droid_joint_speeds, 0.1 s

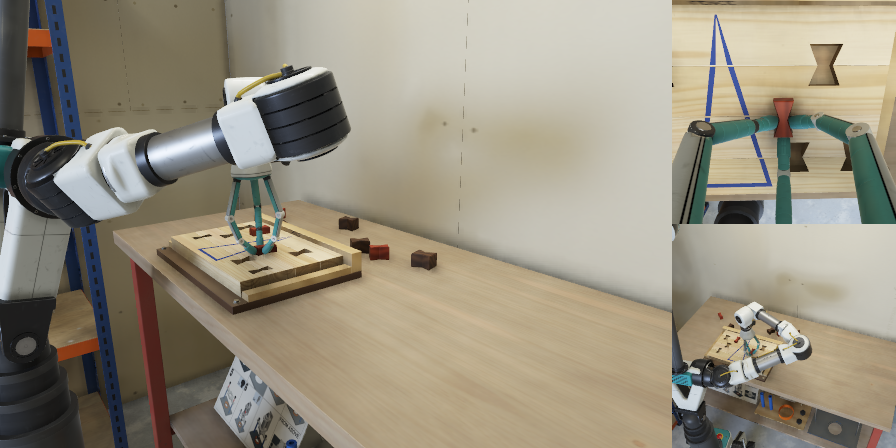R joints 137 65 -111 127 -73 92 10, 400 -224 908, 3 -3 -100, -64 -77 0, 13, tips 0 -13 199, 10 6 200, -12 6 199. Torso joints 199. Base. Camera -182 -1017 1215, 69 68 -26, 70 -71 -2

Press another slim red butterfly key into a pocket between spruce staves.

[0.01, 0.01, 0.01, -0.01, 0.02, 0.02, -0.01, 0.93, -0.010, -0.094, 0.027, 0.103, 0.089, 0.044, -0.070, 0.046, 0.022, -0.001, 0.000, 0.000, 0.00]
